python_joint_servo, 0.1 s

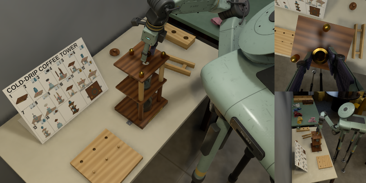R joints 37 119 -50 116 -53 102 56, 502 200 372, 14 10 -99, 62 -78 0, 38. Torso joints 613. Base. Camera -215 581 1156, 56 -27 -78, -43 -91 0
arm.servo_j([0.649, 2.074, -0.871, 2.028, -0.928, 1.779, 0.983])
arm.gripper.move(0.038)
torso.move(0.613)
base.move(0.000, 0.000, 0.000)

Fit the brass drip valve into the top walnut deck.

arm.servo_j([0.652, 2.068, -0.876, 2.042, -0.934, 1.770, 0.987])
arm.gripper.move(0.027)
